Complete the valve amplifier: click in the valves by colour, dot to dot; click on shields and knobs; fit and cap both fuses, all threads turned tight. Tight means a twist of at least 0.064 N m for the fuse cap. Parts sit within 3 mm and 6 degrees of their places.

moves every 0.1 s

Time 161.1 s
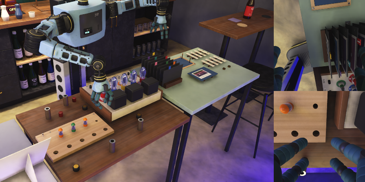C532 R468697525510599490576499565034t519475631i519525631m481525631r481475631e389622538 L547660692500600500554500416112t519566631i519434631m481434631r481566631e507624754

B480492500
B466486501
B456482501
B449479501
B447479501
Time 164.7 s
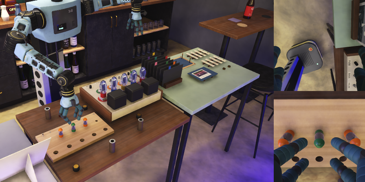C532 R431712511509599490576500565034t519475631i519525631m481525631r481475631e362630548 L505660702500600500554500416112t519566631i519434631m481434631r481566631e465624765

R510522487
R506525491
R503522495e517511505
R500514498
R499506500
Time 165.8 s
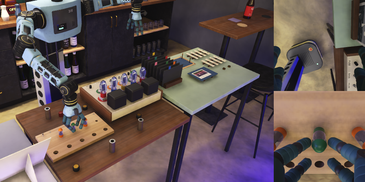C532 R434722507509599489576500565018t519483631i519518631m481518631r481482631e370635550 L506660702500600500554500416112t519566631i519434631m481434631r481566631e465624765

R499501501t500504499i500493498m500494498r500506498
Rt500516492i500474487m500477488r500523488
R499498501t500528482i500458470m500464473r500537472
R499489501t500533477i500454460m500462467r500538466
R497477503t500531479i500454461m500467471r500533470
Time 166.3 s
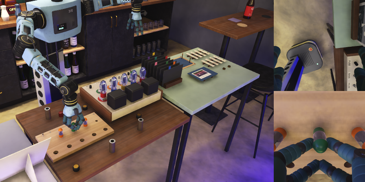C532 R434721507509599489576500565013t519487629i519516631m481505626r481495626e370635550 L506660702500600500554500416112t519566631i519434631m481434631r481566631e465624765

R489466514t500532480i500452460m500466471r500535470
R482460528i500452459
R483461546500500501500
R490466560
R500473569e481484500
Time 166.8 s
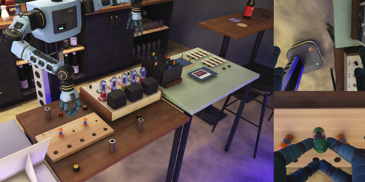C532 R429706520509599489576500565012t519487629i519516631m481505626r481496627e355626547 L505660702500600500554500416112t519566631i519434631m481434631r481566631e465624765

R508478572e492485501
R515482573501500500500
R519486572
R523488572
R526491571
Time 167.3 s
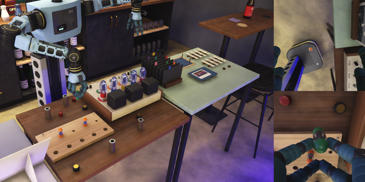C532 R434699547509599488576501565012t519487629i519516631m481505626r481496627e357621548 L506660702500600500554500416112t519566631i519434631m481434631r481566631e466625764

R531493569e545493505
R535495567e552492509
R540497563
R543499558
R542501545
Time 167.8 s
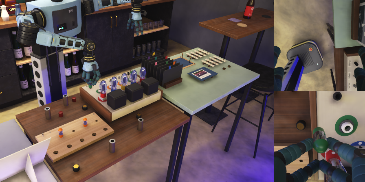C532 R447697576509599488576501565012t519487629i519516631m481505626r481496627e378619553 L506660702500600500554500416112t519566631i519434631m481434631r481566631e465624764

R537501531
R524501517
R512500507
hold
hold
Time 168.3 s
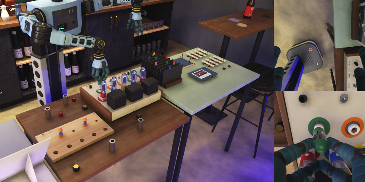C532 R459697587509599489576501565012t519487629i519516631m481505626r481496627e389621558 L506660702500600500554500416112t519566631i519434631m481434631r481566631e465624764

Rt500531481i500452458
hold
R500503497502500498500
R502509491505500495500
R503514489506500494500
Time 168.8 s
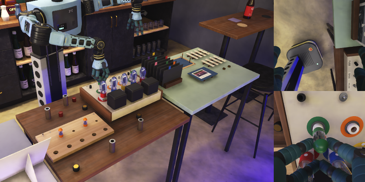C532 R460699586511599491576498565012t519487629i519516631m481505626r481496627e388622557 L506660703500600500554500416112t519566631i519434631m481434631r481566631e465624764

R502517491505500496500
R500517496
R499514499501500499500e502505501
R499512500
R499510500
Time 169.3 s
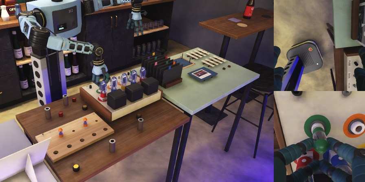C532 R461705584514599496576492564012t519487629i519516631m481505626r481496627e387625556 L506660702500600500554500416112t519566631i519434631m481434631r481566631e465624765

R499512500
R499513500
R499512499
Rt500532479i500453460
hold
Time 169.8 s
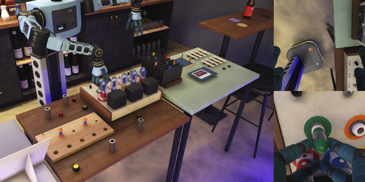C532 R460706584514599496576491564012t518487629i519516631m481505626r481496627e387626557 L505660703500600500554500416112t519566631i519434631m481434631r481566631e466624764

hold
R499504500
R499498500500500500500
R499497500
hold
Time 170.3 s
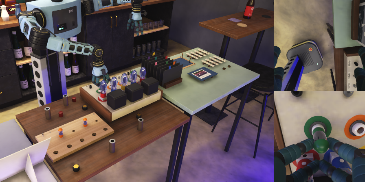C532 R460706584514599497576491564012t519487629i519516631m481505626r481496627e387626556 L506660702500600500554500416112t519566631i519434631m481434631r481566631e466624764

hold
hold
R499499501t500517492i500471485m500480488r500520487
Rt500499500i500499500m500501500r500501500
R499500500t500498500i500502500m500502500r500498500
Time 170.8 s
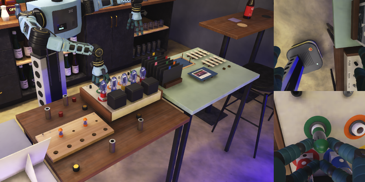C532 R460706584514599497576491564014t519486629i519517631m481506627r481495627e387626556 L506660702500600500554500416112t519566631i519434631m481434631r481566631e465624765

Rt500497500i500504500m500504500r500496500
Rt500492500i500508499m500510501r500488501
R499498500t500489502m500513503r500486503
R498488500t500492502m500513503r500486503
R496476500t500497501i500502500m500510503r500490502
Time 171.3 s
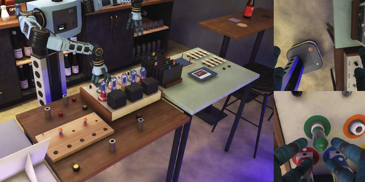C532 R461704584514599497576491564034t519475631i519525631m481520630r481480630e386626556 L506660702500600500554500416112t519566631i519434631m481434631r481566631e465624765

R486461499r500494501e485479494
R473452495499500501500
R462454481
R455466465498500502500m500501500
R456487450m500501500
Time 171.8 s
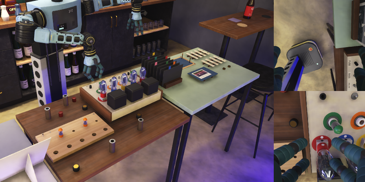C532 R448687576514599495576493565034t519475631i519526631m481524631r481476630e373617551 L506660703500600500554500416112t519566631i519434631m481434631r481566631e465624764

R461506440498500502500e456504491
R468521435498500502500
R475530434498500503500
R482536434497500503500
R488538434
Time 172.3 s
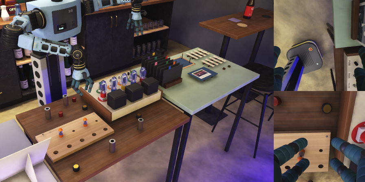C532 R439697548511599493576497565034t519475631i519526631m481525631r481476631e359621548 L506660702500600500554500416112t519566631i519434631m481434631r481566631e465624764

R495539434497500502500
R502537436497501501500
R510530445497501501500e529513504
R515521458
R512512475498500500500
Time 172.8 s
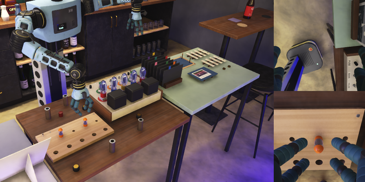C532 R442710525509599491576499564034t519475631i519526631m481525631r481476631e367628549 L506660702500600500554500416112t519566631i519434631m481434631r481566631e465624765

R507505489
hold
hold
hold
hold
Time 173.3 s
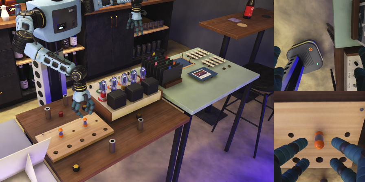C532 R443711524509599490576500565034t519475631i519526631m481525631r481476631e370629550 L506660702500600500554500416112t519566631i519434631m481434631r481566631e465624765

R504503494
R508507488
R510516486
R510523487
R506525491
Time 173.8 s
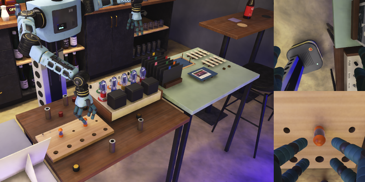C532 R447717519509599490576500565034t519475631i519526631m481525631r481476631e376633552 L506660702500600500554500416112t519566631i519434631m481434631r481566631e465624765

R503522495
R500513499
R500506500
hold
hold
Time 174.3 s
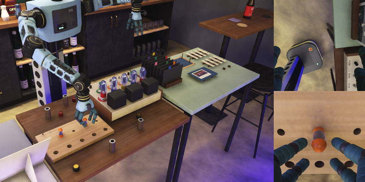C532 R448722518509599490576500565034t519475631i519526631m481525631r481476631e379637554 L506660702500600500554500416112t519566631i519434631m481434631r481566631e465624765

hold
R498500501t500505500i500494500m500494500r500505500
Rt500511500i500488500m500488500r500511500
R498500501t500511500i500488500m500488500
Rt500506500i500494500m500495500r500505500
R499500501t500509497i500485494m500486494r500514495
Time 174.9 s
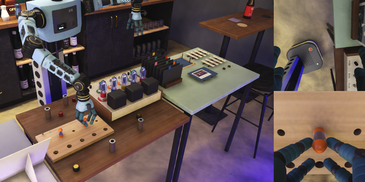C532 R448722518509599490576500565017t519484631i519517632m481514631r481485630e379637553 L506660702500600500554500416112t519566631i519434631m481434631r481566631e465624765

R499498501t500521488i500466479m500469480r500531481
R499488501t500532479i500454462m500458464r500542465
R498474502m500466470r500534470
R493456508t500532480i500454461m500466470r500534470e480473491
R488442516t500531481
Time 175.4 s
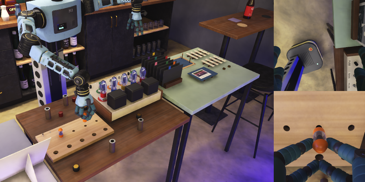C532 R447712520509599489576500565013t519486629i519515630m481504626r481495626e375633552 L506660702500600500554500416112t519566631i519434631m481434631r481566631e465624765

R488435528
R492435540
R500442552
R507450560e496477501
R514461566e510478504
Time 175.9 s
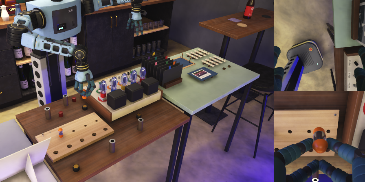C532 R446688539510599489576500564013t519486629i519515630m481504626r481495626e365620549 L506660702500600500554500416112t519566631i519434631m481434631r481566631e465624765

R520470571
R525480573
R528486574
R532494574e546492516
R534499573e551493521
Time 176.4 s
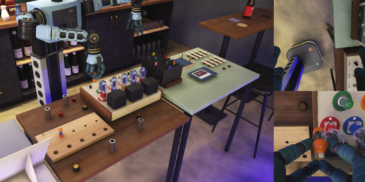C532 R455681566509599489577500564013t519486629i519515630m481504626r481495626e377614553 L506660702500600500554500416112t519566631i519434631m481434631r481566631e465624764

R537505571
R539509569
R542515566
R545519563e556513543
R547525558e554519549
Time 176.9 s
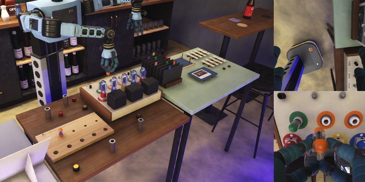C532 R473686598508599489577501564013t519486629i519515630m481504626r481495626e400616567 L506660702500600500554500416112t519566631i519434631m481434631r481566631e465624764

R548529552e550524554
R544530539e539525551
R536527526e529524544
R523518513500499498500
hold
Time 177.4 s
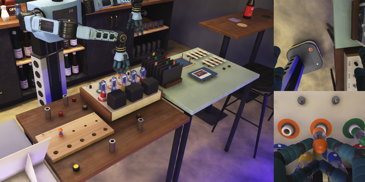C532 R489697613508599489576501565013t519486629i519515630m481504626r481495626e415625588 L506660703500600500554500416112t519566631i519434631m481434631r481566631e465624764

hold
hold
hold
hold
R503506494502500499500
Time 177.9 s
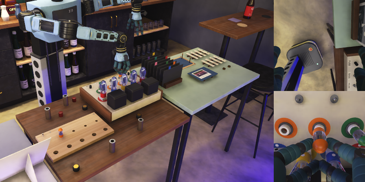C532 R489697613509599489576500565013t519486629i519515630m481504626r481495626e415625588 L506660702500600500554500416112t519566631i519434631m481434631r481566631e465624764

R506512489504500498500
R505517489504500498500
R502518493503500498500
R500516497
R499513500
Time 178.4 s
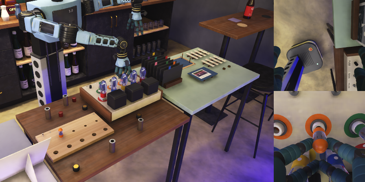C532 R492704609511599494576496565012t519486629i519515630m481504626r481495626e415630588 L506660702500600500554500416112t519566631i519434631m481434631r481566631e465624764

R498510501
R498511500
R499512499
R499514499
hold
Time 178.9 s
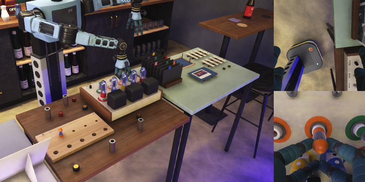C532 R491706610511599495576495565012t518487629i519515630m481504626r481495626e415632589 L505660703500600500554500416112t519566631i519434631m481434631r481566631e465624764

hold
hold
R499504500
R499498500
R499497500
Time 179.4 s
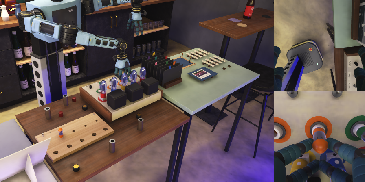C532 R491706610511599495576495565012t518486629i519515630m481504626r481495626e415632589 L506660702500600500554500416112t519566631i519434631m481434631r481566631e466624764

R498498500500500499500
R498498500
hold
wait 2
Rt500517492i500472486m500480488r500520488
R498499500t500501500i500501500m500499500r500499500
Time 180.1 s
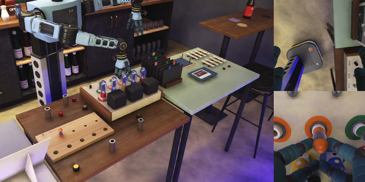C532 R491706610511599495576495565013t518486629i519516631m481505626r481495627e415632587 L506660702500600500554500416112t519566631i519434631m481434631r481566631e465624765

R498500500500500500500t500498500i500502500m500502500r500498500
Rt500496500i500504500m500504500r500496500
Rt500491500i500507499m500512501r500490501
R499498500t500489501i500508500m500514503r500487503
R499489500t500494501i500505500m500514503r500487503
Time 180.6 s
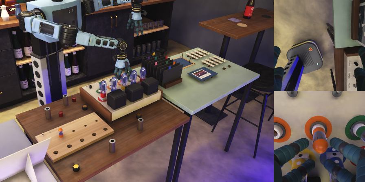C532 R491706610511599495576495565032t518476630i519524631m481517629r481483629e415632588 L506660702500600500554500416112t519566631i519434631m481434631r481566631e465624764

R496476500t500498501r500491502
R485462500m500506502r500494502e492474484 Le502500499
R472452497500501500500
R458452487500502500500
R449458474500503501500m500502500r500499500
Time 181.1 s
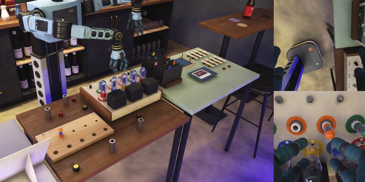C532 R484691608512599494576495564033t518475631i519525631m481524631r481476631e410621578 L506660703500600500554500416112t519566631i519434631m481434631r481566631e465624764

R444469461500503501500m500501500r500499500e455477454
R443480453499504501500e450482457
R444489447499504502500e447489461
R445496445499505502500e446495466
R447501443500505502500e444501470
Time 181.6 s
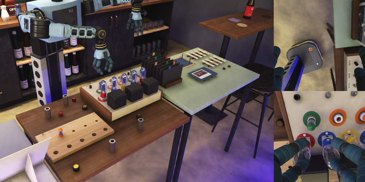C532 R460682586511599492580496560033t518475631i519525631m481525631r481475631e388614559 L506660702500600500554500416112t519566631i519434631m481434631r481566631e465624765

R449505441500505502500e443503475
R450508439499505502500e445506480
R452511439499505501500e447507485
R453514439499505501500
R455516438499505501500
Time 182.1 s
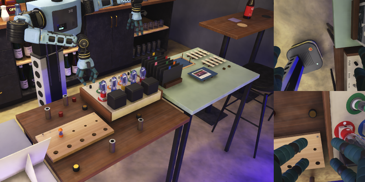C532 R443686562510599491584496554033t518475631i519525631m481525631r481475631e365616549 L506660702500600500554500416112t519566631i519434631m481434631r481566631e465624765

R456518438499505502500
R458519437498505502500
R460521437498505501500e470510500
R462523436498505501500e475509501
R465525436499504501500e484509501
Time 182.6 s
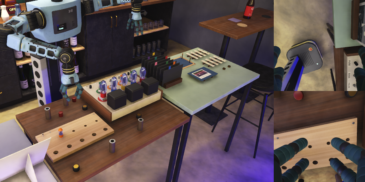C532 R427694535508599489588498548033t518475631i519525631m481525631r481475631e349621548 L506660702500600500554500416112t519566631i519434631m481434631r481566631e465624764

R467527436499504501500e493510500
R472530435498504501500e503511499
R477532437498504501500e513512498
R485530446
R492526457
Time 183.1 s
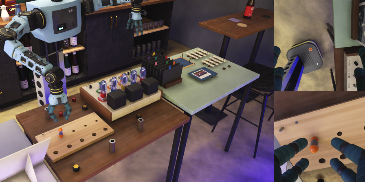C532 R417708506506599489590500543033t518475631i519525631m481525631r481475631e350626547 L506660702500600500554500416112t519566631i519434631m481434631r481566631e465624764

R497516474
R499508488
hold
hold
hold
